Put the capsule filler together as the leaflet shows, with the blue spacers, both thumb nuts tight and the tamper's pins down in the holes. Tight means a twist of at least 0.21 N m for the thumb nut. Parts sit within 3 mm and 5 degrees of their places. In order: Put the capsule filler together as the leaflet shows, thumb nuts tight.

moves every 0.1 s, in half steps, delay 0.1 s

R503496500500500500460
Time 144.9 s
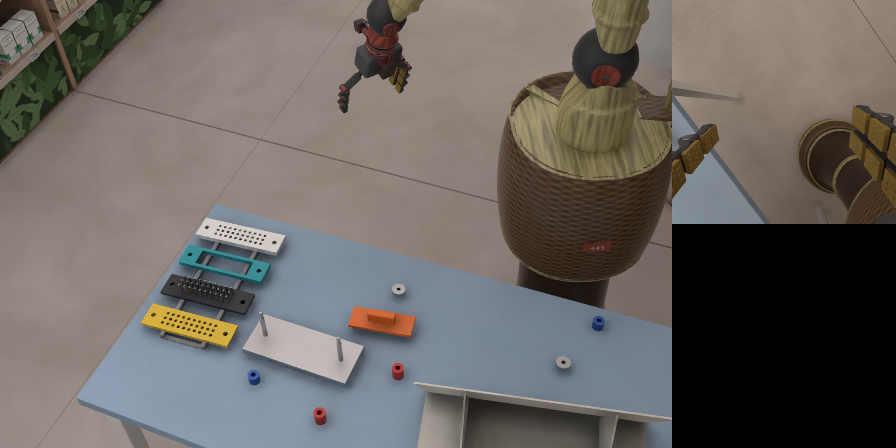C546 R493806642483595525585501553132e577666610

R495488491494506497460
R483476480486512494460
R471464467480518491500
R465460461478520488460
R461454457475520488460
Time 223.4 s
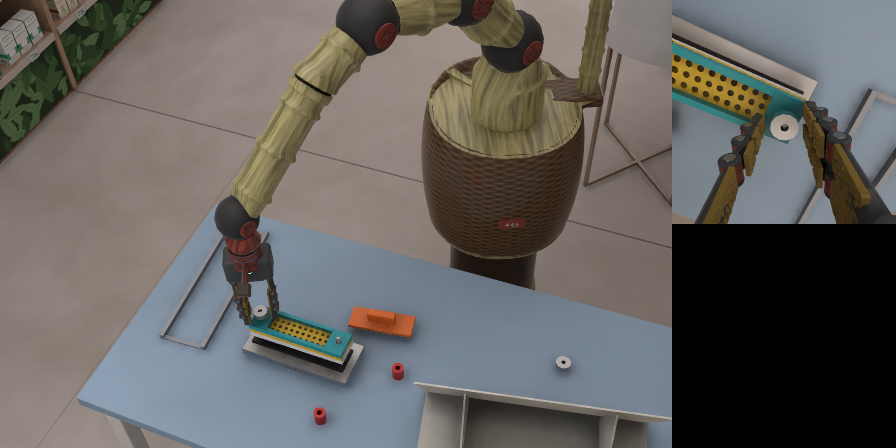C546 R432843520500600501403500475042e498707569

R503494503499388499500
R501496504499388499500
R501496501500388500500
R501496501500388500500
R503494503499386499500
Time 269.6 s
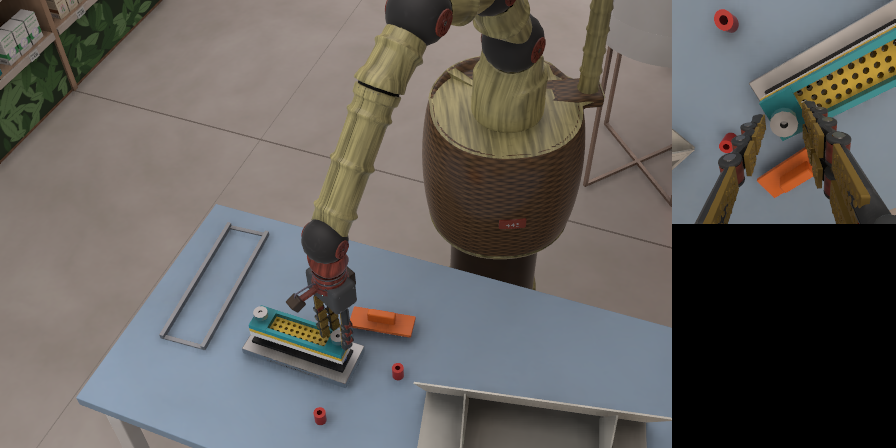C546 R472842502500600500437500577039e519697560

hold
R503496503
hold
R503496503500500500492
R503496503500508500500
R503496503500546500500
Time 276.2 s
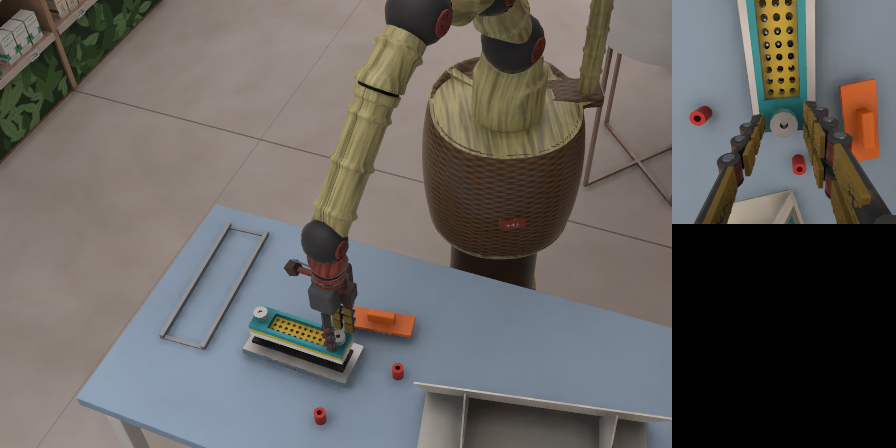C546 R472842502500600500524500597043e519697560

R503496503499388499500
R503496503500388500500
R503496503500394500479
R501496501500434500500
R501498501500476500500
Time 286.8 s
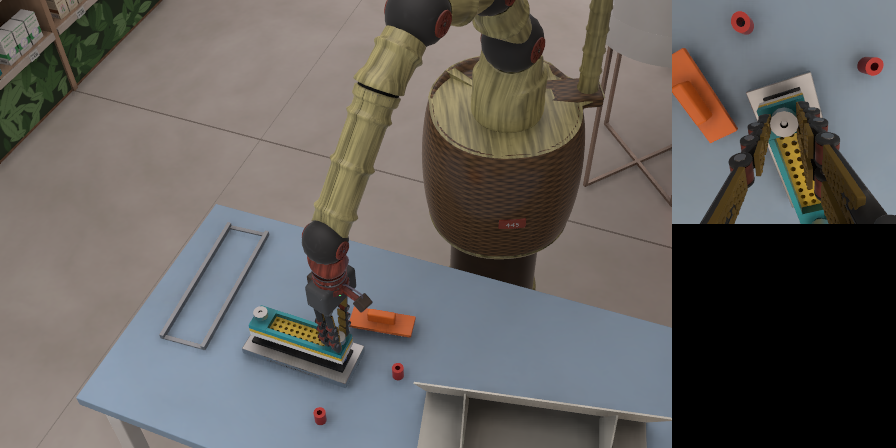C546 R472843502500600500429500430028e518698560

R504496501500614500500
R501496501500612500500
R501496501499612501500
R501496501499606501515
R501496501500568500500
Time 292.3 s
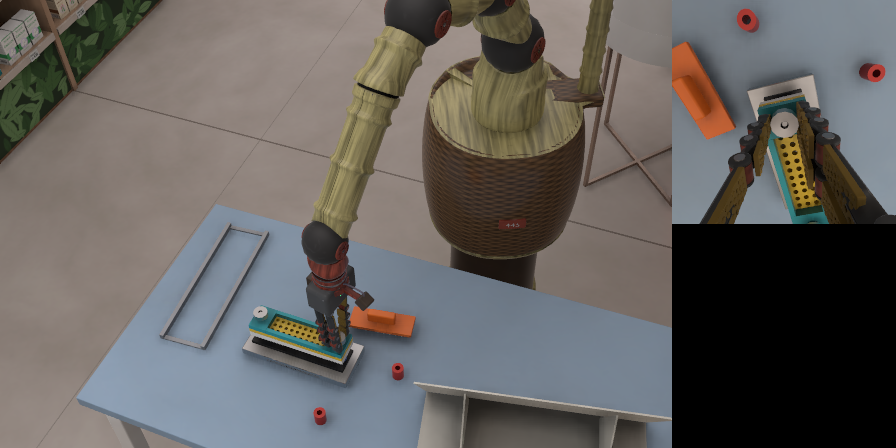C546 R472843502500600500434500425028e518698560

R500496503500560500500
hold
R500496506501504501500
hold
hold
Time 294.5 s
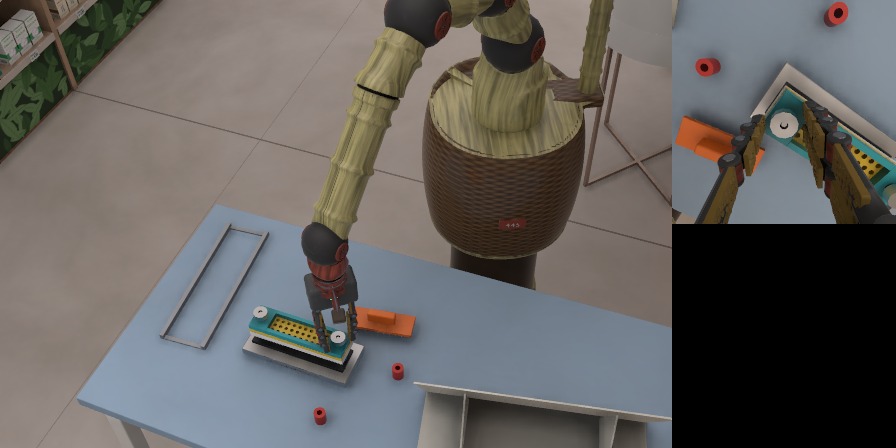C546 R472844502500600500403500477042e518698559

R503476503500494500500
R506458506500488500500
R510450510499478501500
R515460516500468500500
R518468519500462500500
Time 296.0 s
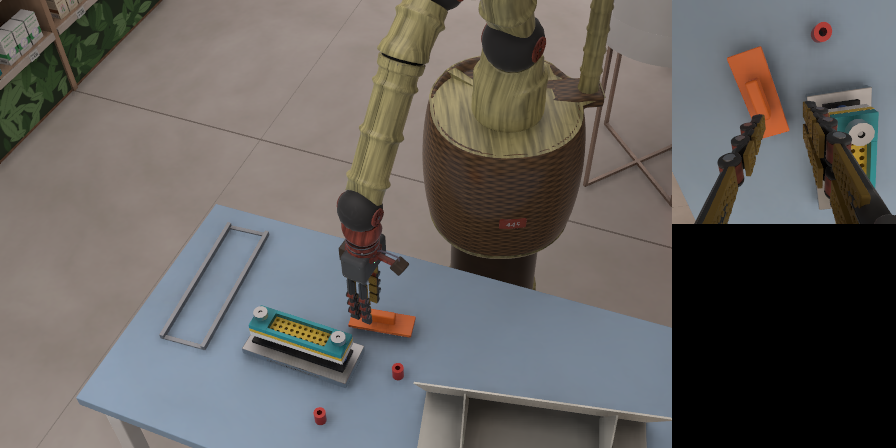C546 R489842519500600500455500411042e527688568

R526524527499470499500
R525530526500476500500
R519532520500482500500
R512520513
hold
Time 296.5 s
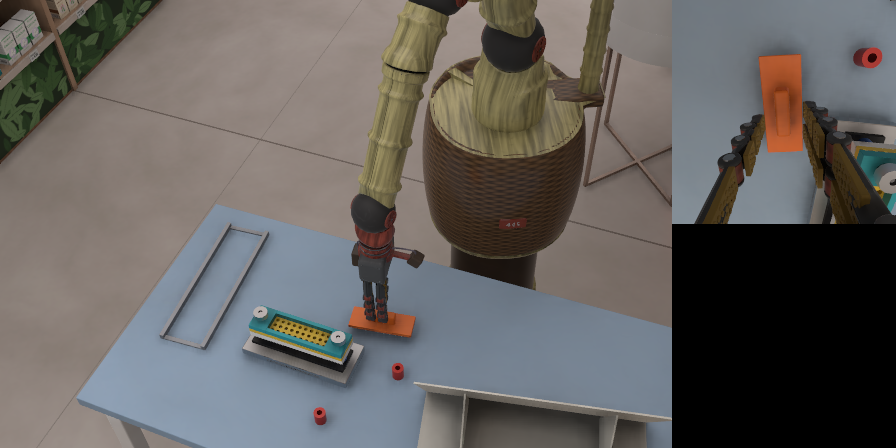C546 R494850525500600500473500404042e527690568

R501496501
hold
R501500501
R501512501
R501524501500498500500
R501528501
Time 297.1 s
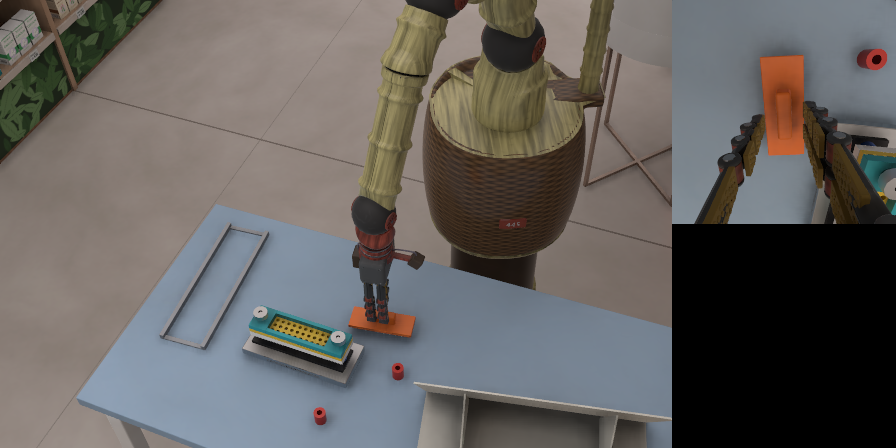C546 R494851525500600500473500404042e526691567

R500524500499500501470
R501514501
Re501514496
R503498503500500500500
hold
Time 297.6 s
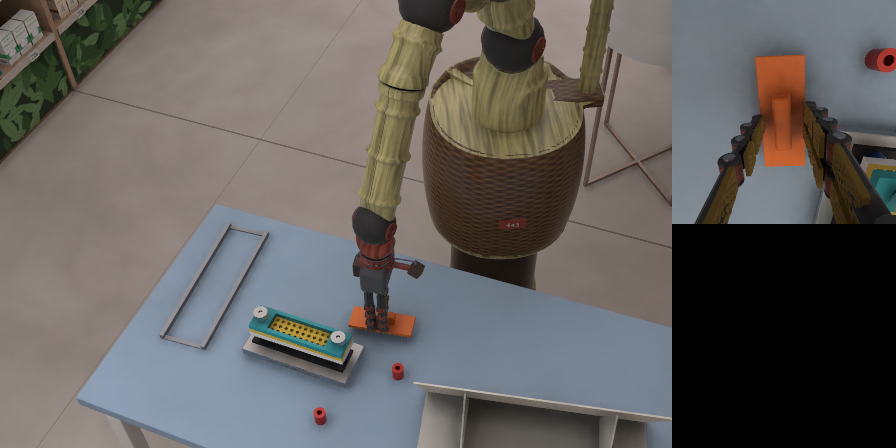C546 R494857524500600500474500404040e524695565

hold
hold
hold
hold
hold
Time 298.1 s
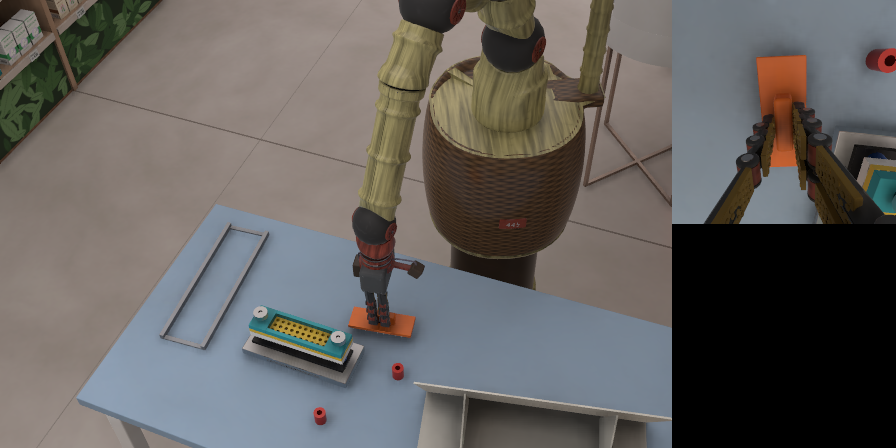C546 R494857525500600500473500404018e524696564

R503496503500500500493
R503496503500500500504
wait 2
R494472500
R486448497500502500500
R465426489500504500500
R444422485500506500500
R424420476500508500500
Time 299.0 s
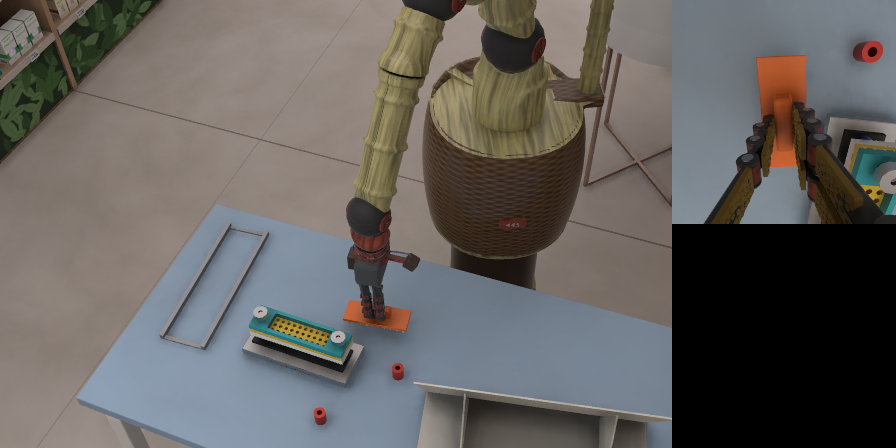C546 R490849523500600500472500404018e525691568

R418430473500508500500
R416434473501508501500
R416436473501508501500
R417442474500508503500
R423456474499508501500
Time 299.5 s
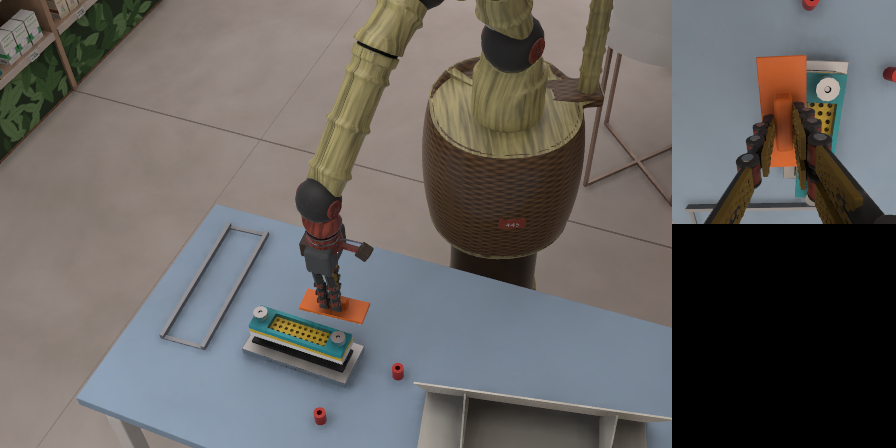C546 R466829515501600500465500406018e518688571

R437486480499508501500
R454516486499508501500
R473536492500506503500
R489538497
R501522501499502501500
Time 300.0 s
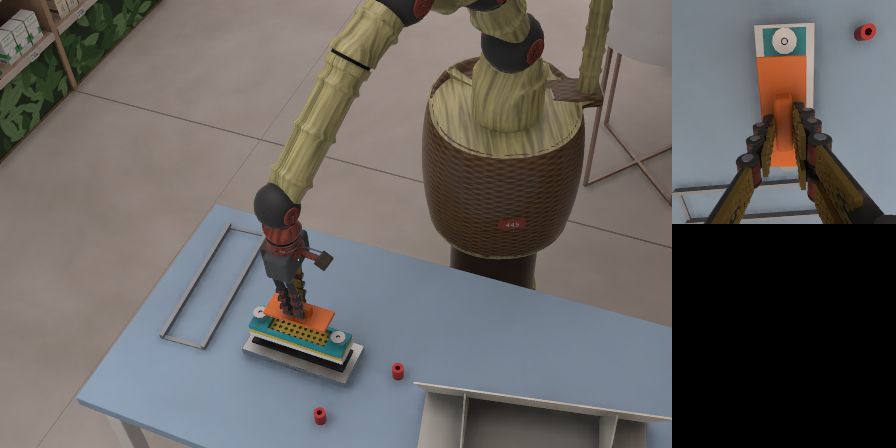C546 R452831511500600500459501409018e511695567

R504504504
hold
hold
R501498501
R500502500
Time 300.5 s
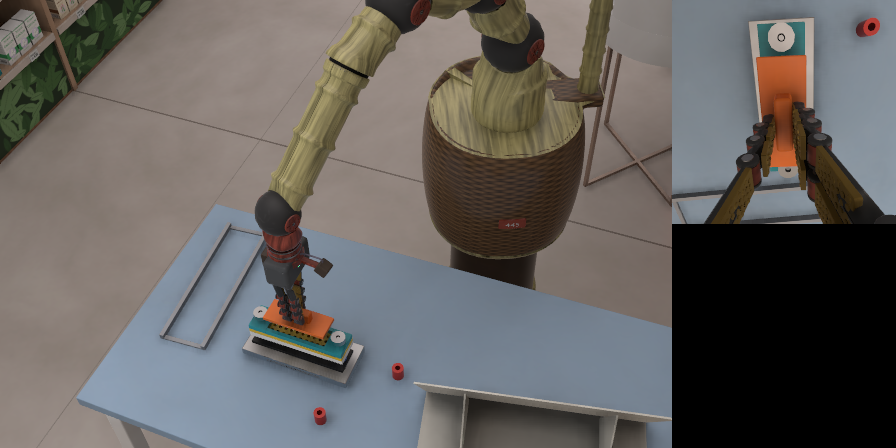C546 R452833511500600500458500409018e511696567

R501506501
R503508503500498500500
R503512503
R503516503
R503516503
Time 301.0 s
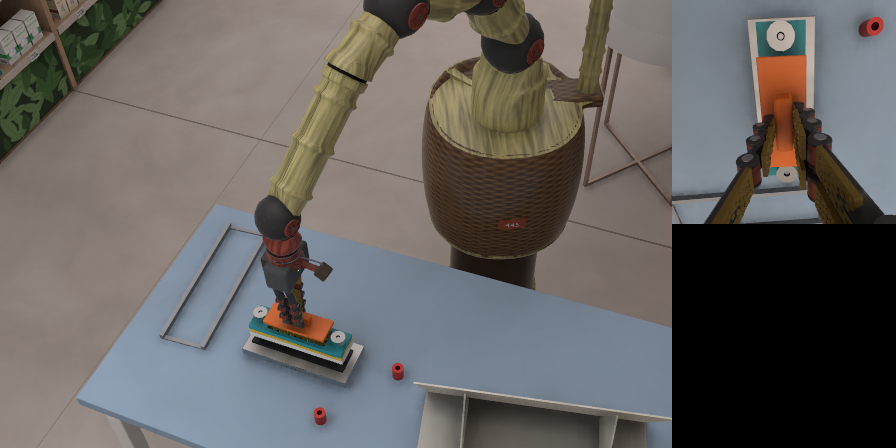C546 R452836511500600500459500409018e510698566

R501512501
R501508501
R501506501
hold
hold
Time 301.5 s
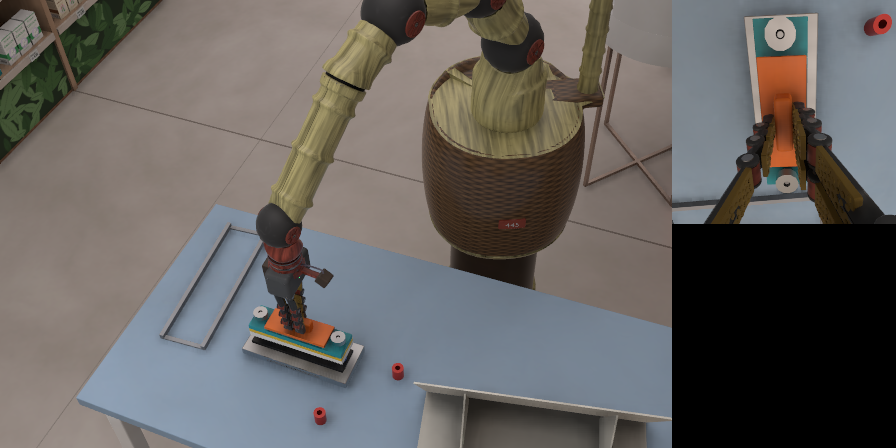C546 R452841511500600500459500409018e508700565

R503496503
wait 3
R501496501500500500522
hold
hold
R503496503
hold
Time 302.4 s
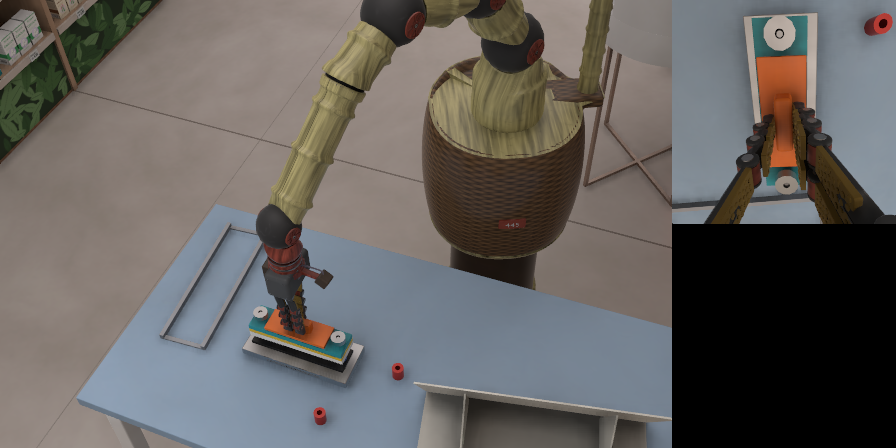C546 R452841511500600500459500409018e508700565

hold
hold
hold
hold
hold
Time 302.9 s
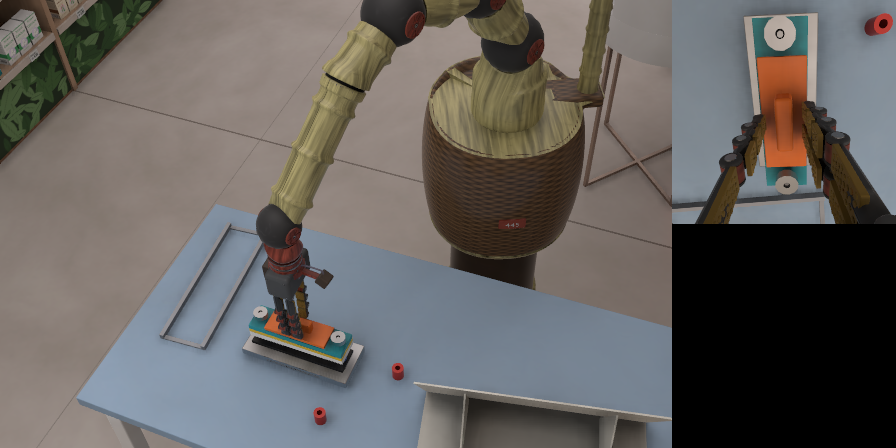C546 R452841511500600500459500409040e508700565

R503482503
R503458503
R504434501494500506500
R510420499487500515500
R518414496480500522500
R527414493475500526500
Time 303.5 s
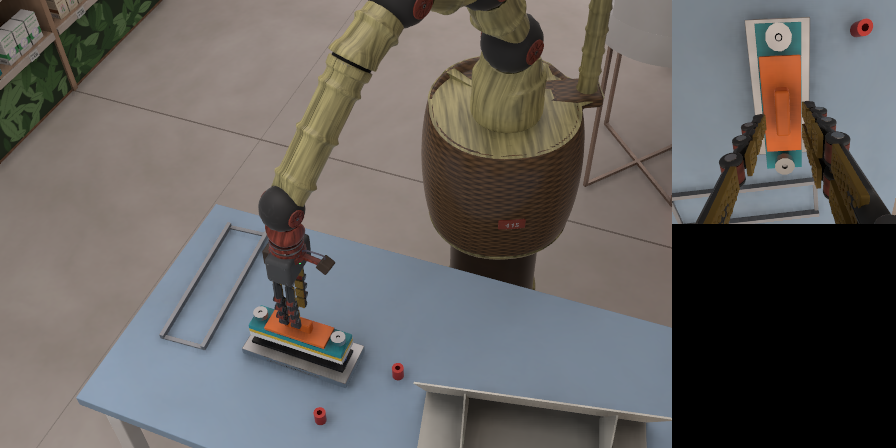C546 R452830510495600495459494409040e514691570

R533418494474500525500
R534418489474500525500
R533418488475500526500
R533418491475500526500
R530426491477500522500
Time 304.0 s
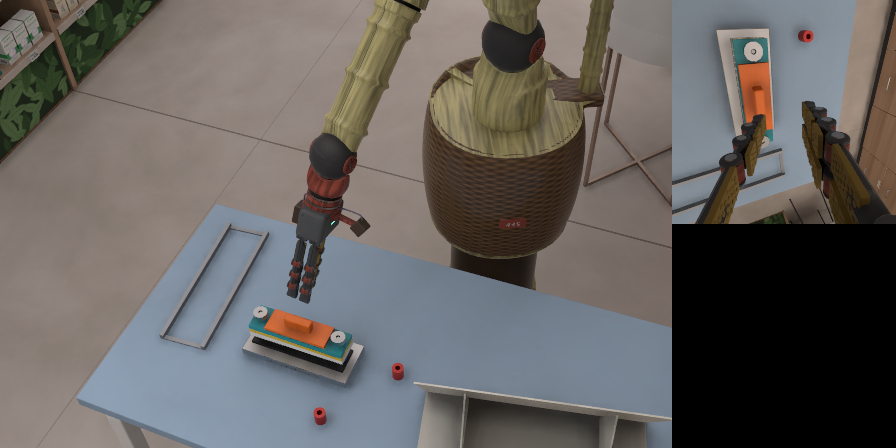C546 R460807508471592473464463414040e533674585

R524442493481500518500
R516464496488500511500
hold
R501494501
hold
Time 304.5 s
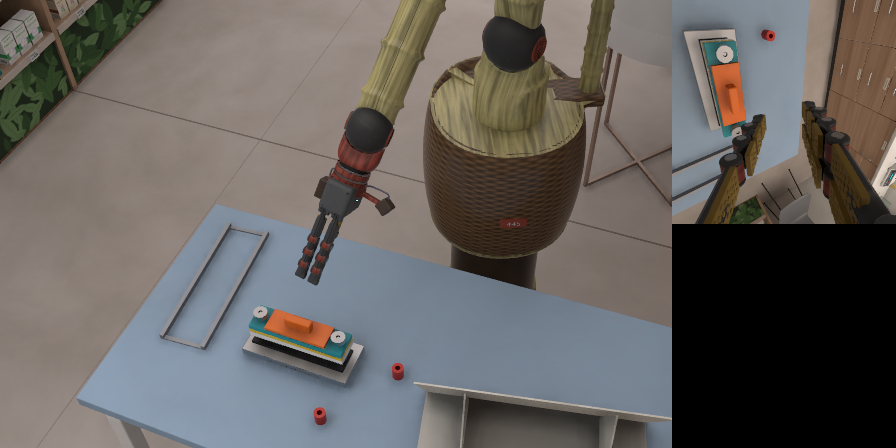C546 R465795506458582460471446421040e545669594

hold
hold
hold
R504494504
hold
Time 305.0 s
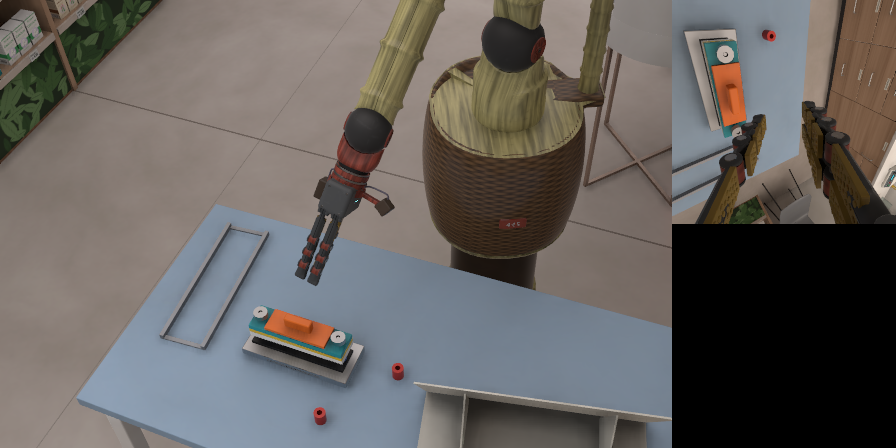C546 R465795506459582460470447421040e545669594

R501496504
hold
hold
hold
hold
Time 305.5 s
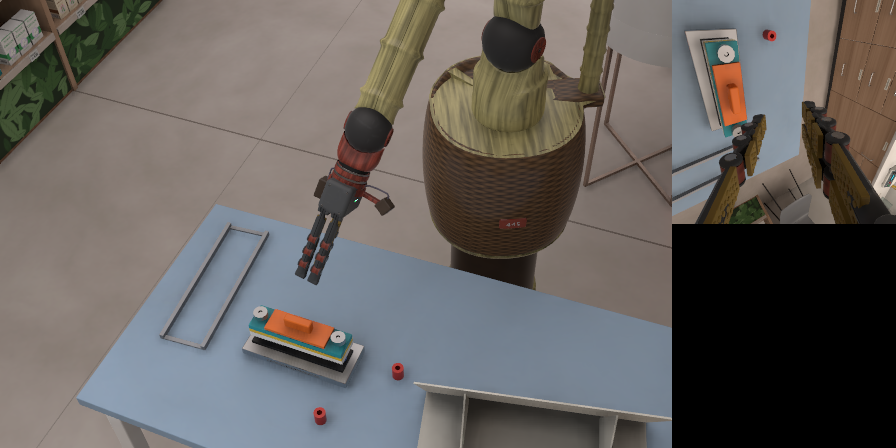C546 R465795506459582461470447421040e545669594

hold
hold
hold
hold
hold
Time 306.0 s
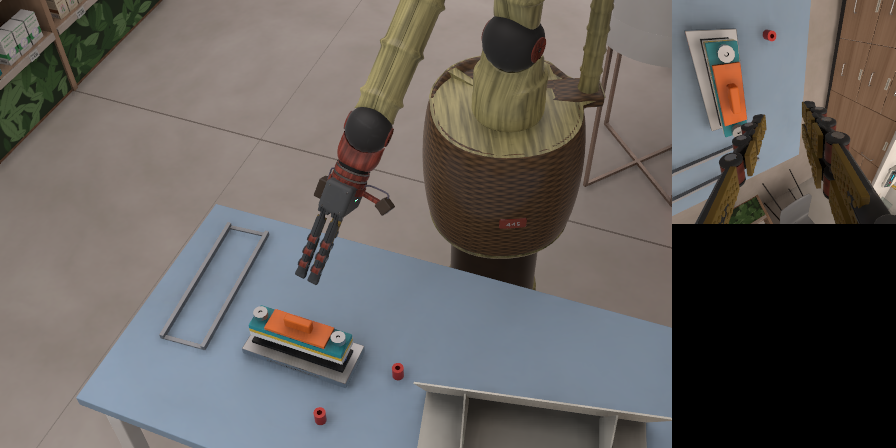C546 R465795506459582461470447421040e545669595

done
